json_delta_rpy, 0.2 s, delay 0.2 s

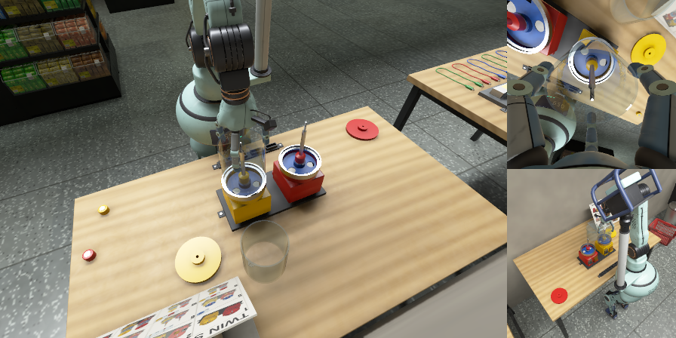R 355 -46 272, 0 1 -100, -1 -100 -1, 118, tips 0 -69 148, 57 33 147, -57 33 147. Base. Camera 793 -185 718, -61 24 -76, 39 92 -3

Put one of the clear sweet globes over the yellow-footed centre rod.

{"arm": {"position": {"x": -0.5, "y": -0.8, "z": -7.7}, "grip": 0.72}}
